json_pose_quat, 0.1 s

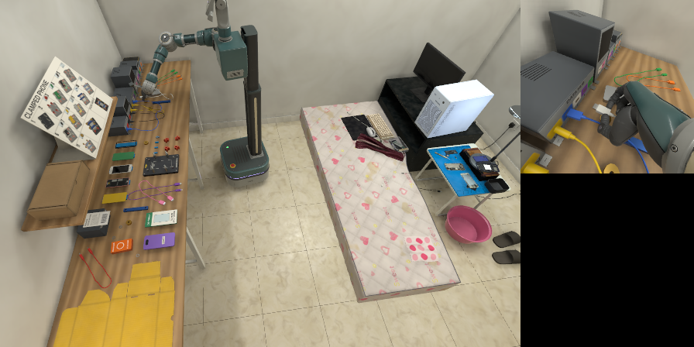R 654 -186 41, 40 -11 -91, -11 -99 7, 4, tips 20 33 106, 18 59 109, 7 45 63, -11 43 55, -22 42 51. Base. Camera 293 1606 1305, -16 -58 -80, -96 27 -1
{"arm": {"position": [0.654, -0.186, 0.041], "rotation": [0.047, 0.976, -0.045, 0.209], "gripper": 0.004, "thumb": [0.020, 0.033, 0.106], "index": [0.018, 0.059, 0.109], "middle": [0.007, 0.045, 0.063], "ring": [-0.011, 0.043, 0.055], "little": [-0.022, 0.042, 0.051]}, "base": [0.000, 0.000, 0.000]}

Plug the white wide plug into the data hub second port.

{"arm": {"position": [0.662, -0.197, 0.027], "rotation": [0.048, 0.976, -0.058, 0.204], "gripper": 0.000, "thumb": [0.021, 0.051, 0.095], "index": [0.022, 0.041, 0.097], "ring": [-0.011, 0.044, 0.055], "little": [-0.021, 0.042, 0.051]}}
